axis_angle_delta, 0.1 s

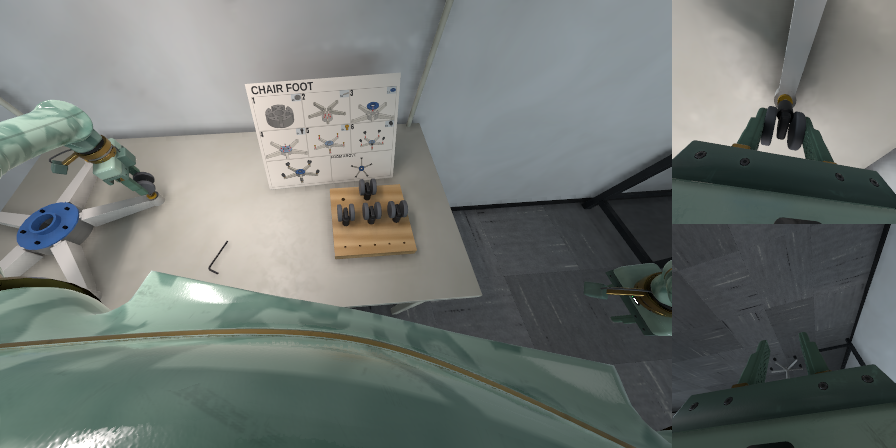R 289 -543 124, 9 -36 -93, 97 24 0, 42. L 406 652 87, 2 -1 -100, 82 58 1, 46. Base. Camera 114 12 617, 45 9 -89, 19 -98 0

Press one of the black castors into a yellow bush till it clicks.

right position: 0.0 0.0 0.0
left position: 0.0 0.0 -1.3; gripper: 3.6
